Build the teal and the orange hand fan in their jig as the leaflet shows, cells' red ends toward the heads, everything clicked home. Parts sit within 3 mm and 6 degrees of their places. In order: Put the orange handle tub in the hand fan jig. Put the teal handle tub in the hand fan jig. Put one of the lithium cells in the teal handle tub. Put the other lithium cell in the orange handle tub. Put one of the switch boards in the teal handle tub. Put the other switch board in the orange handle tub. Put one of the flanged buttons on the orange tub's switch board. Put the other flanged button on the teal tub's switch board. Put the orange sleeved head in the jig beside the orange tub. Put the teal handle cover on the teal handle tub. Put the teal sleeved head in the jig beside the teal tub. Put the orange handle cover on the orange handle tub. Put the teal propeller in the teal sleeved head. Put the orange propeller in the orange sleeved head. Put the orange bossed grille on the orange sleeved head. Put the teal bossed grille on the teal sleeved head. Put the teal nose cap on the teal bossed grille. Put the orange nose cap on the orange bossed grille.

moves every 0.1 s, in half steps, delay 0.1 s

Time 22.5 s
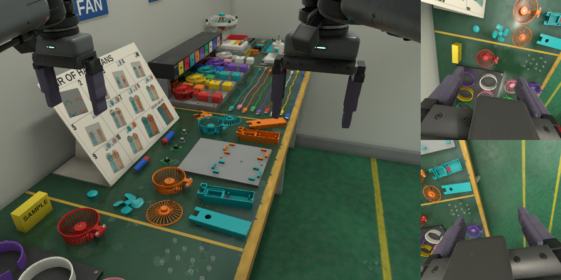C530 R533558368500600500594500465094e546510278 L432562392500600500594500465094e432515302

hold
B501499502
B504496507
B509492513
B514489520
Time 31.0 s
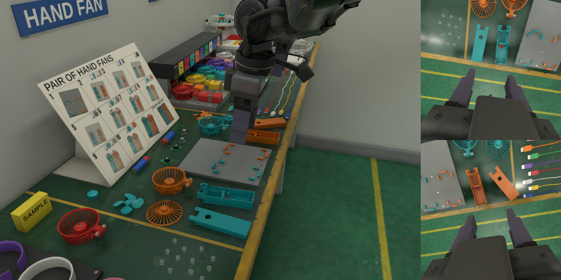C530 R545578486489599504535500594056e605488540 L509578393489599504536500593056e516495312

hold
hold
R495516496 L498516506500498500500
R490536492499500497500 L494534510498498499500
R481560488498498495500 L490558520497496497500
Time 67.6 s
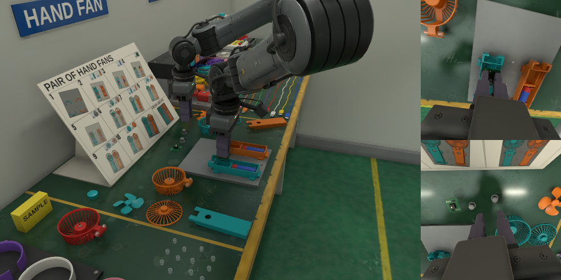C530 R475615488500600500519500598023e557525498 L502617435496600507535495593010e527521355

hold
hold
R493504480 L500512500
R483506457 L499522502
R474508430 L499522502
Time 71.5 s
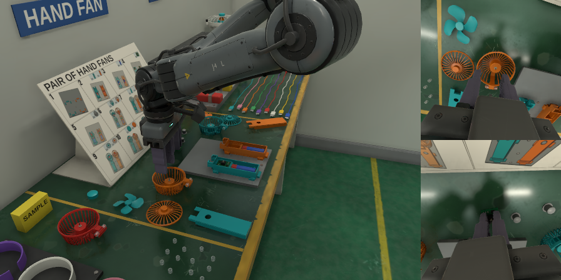C530 R467629467500600500520500598011e539525490 L466613416500600500529500596035e527522360

R500486500
R503470499
R513468499500502500500
R525474497
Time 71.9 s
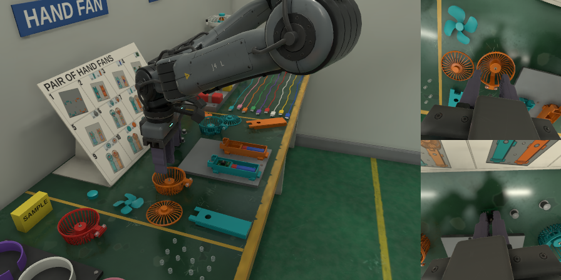C530 R467625467500600500520500598011e542525490 L466613416500600500529500596035e527522360

R540478492499504502500
R556480490499506504500e564502519
R579482486497508503500e579498523
R595484482496510505500
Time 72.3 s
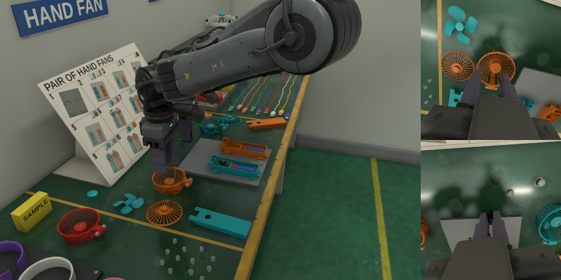C530 R478620465498600499524501597011e553526493 L466613416500600500529500596035e527522360

R608484478496512505500
R611482480498514506500
R598486481498512506500
R579492486499508504500
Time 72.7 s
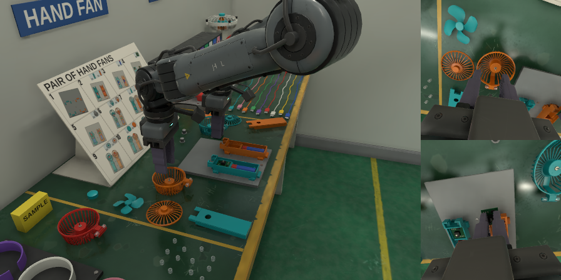C530 R501616460494600497533505594011e574522499 L466613416500600500529500596035e527522360

R547502491
R523510496
R510510497
hold
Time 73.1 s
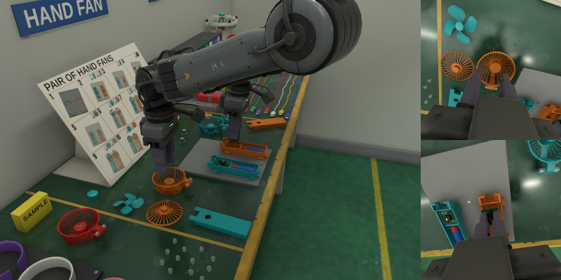C530 R511617458493600496535506594011e582519502 L466613416500600500529500596035e527522360

R500500500
hold
R499502502
R499510502
R498520499
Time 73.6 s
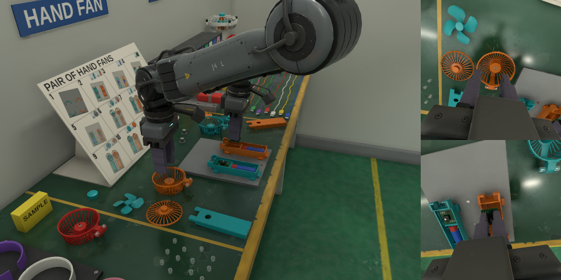C530 R511617458493600496535506594011e582519502 L466613416500600500529500596035e527522360

R498522499
R500520500
R500514500
R502508501
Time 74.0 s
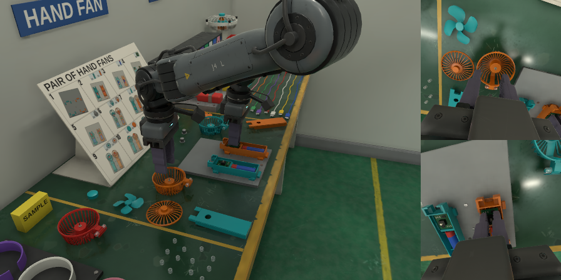C530 R511622458493600496535506594011e581520500 L466613416500600500529500596035e527522360

R504502501
R507500503
R506502502501500498500
R502502501502500494500
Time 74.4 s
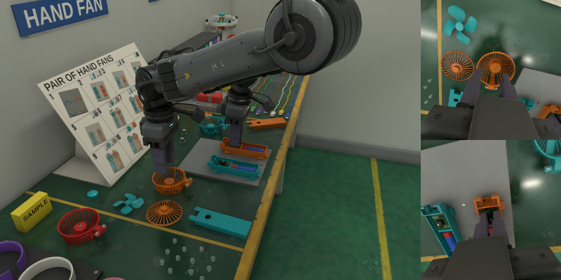C530 R511622458493600496535506594011e581520500 L466613416500600500529500596035e527522360

R501504498504500491500
R501504498504500489500
R499504497503500493500
R499502497501500496500
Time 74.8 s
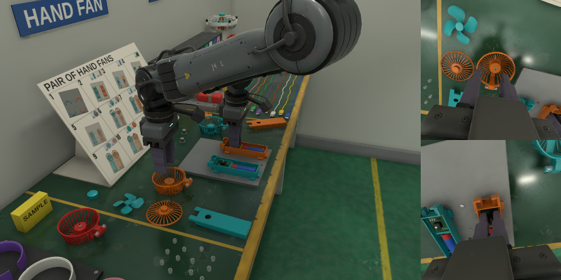C530 R511623458499600499535501594011e578521499 L466613416500600500529500596035e527522360

R498502499
hold
hold
R498502499500500500510
R498502499500500500503
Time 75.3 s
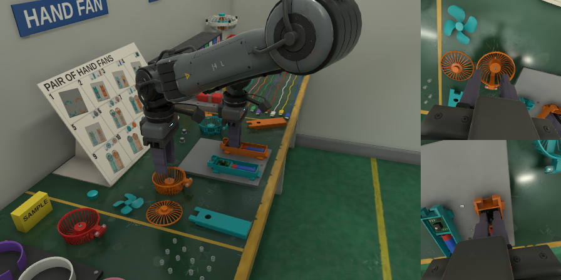C530 R511623458501600500535500594011e577522498 L466613416500600500529500596035e527522360

R500494500
R500480500
R494472504
R484474513
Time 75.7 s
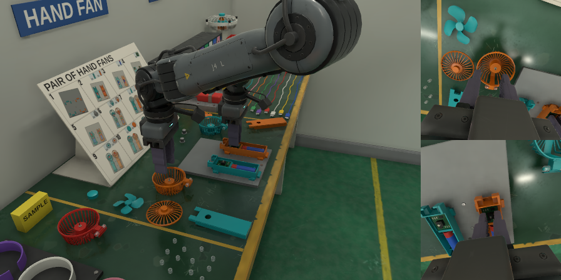C530 R511620458501600500535500594014e578521499 L466613416500600500529500596035e527522360

R472480521500500500512
R460488529
R447494541
R434500553
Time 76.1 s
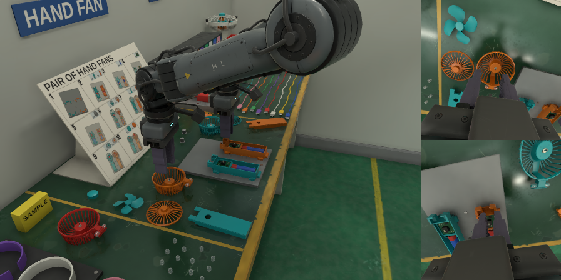C530 R504617464501600500535500594014e577521499 L466613416500600500529500596035e527522360

R420504565
R410504574
R408504575
R412504571
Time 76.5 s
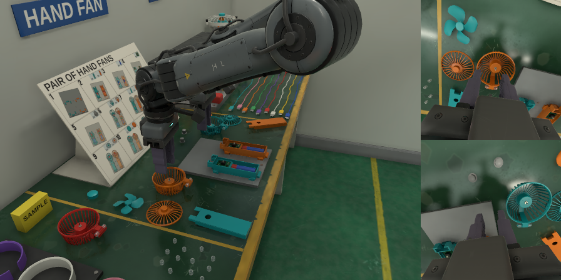C530 R486618479501600500535500594026e568524496 L466613416500600500529500596035e527522360

R428504557
R450502540
R471502523
R489502511
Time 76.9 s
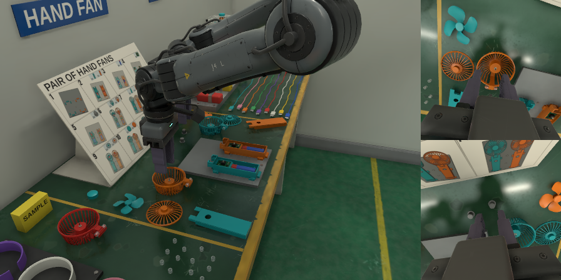C530 R472618490501600500535500594026e555526496 L466613416500600500529500596035e527522360

hold
hold
hold
hold
R502514501
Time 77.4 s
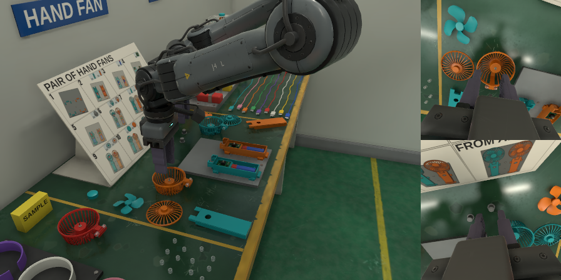C530 R471618491501600500535500594026e553526496 L466613416500600500529500596035e527522360

R502528501
R500538500
R500542500
R500534500
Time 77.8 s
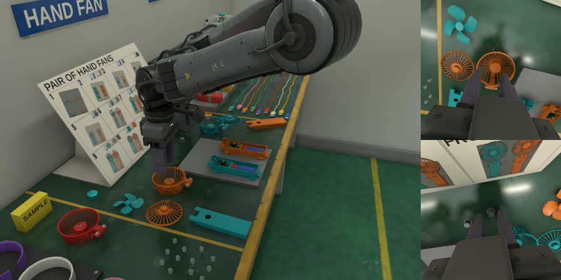C530 R472625491501600500535500594026e551526496 L466613416500600500529500596035e527522360

R501524498
R500512500
hold
hold
